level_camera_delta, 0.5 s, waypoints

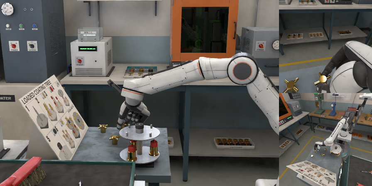R -79 541 1471, -43 86 27, 54 1 84, 6, tips 21 46 177, 23 85 178, 9 62 99, -14 57 88, -30 57 79. Base. Camera 588, 0 26 97, 100 0 0

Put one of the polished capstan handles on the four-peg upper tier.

R513443422500510500494t502519494i503482494m500500492r500501494l500502494 B500500500
